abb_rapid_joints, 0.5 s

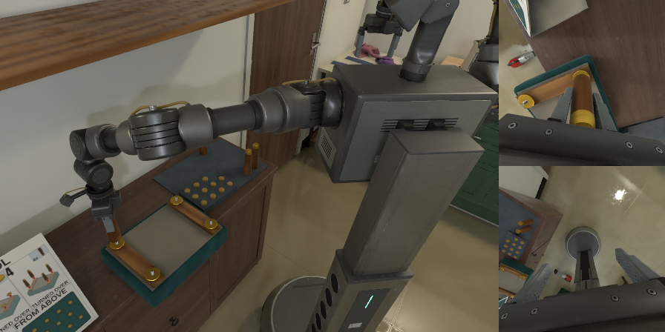R joints 159 8 -123 113 -40 55 -160, 381 -70 581, 0 0 -100, 0 -100 0, 110. L joints 78 117 -110 74 -61 13 148, 31 800 197, 0 0 -100, 99 15 0, 32. Torso joints 876. Base. Camera -652 525 970, 76 -14 -64, -14 -99 6
T_ROB_R: MoveAbsJ [159.4,8.2,-122.8,113.2,-40.1,55.2,-159.9], vmax, fine, tool0;
T_ROB_R: g_MoveTo 110.0;
T_ROB_L: MoveAbsJ [78.1,117.1,-110.2,73.9,-61.4,13.2,147.6], vmax, fine, tool0;
T_ROB_L: g_MoveTo 32.4;
Set_torso [876.2];
Set_base [0.0,0.0,0.0];

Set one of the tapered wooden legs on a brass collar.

T_ROB_L: MoveAbsJ [78.7,117.1,-111.3,74.0,-60.8,13.1,147.7], vmax, fine, tool0;
T_ROB_L: g_MoveTo 0.2;
Set_base [0.1,0.0,0.0];
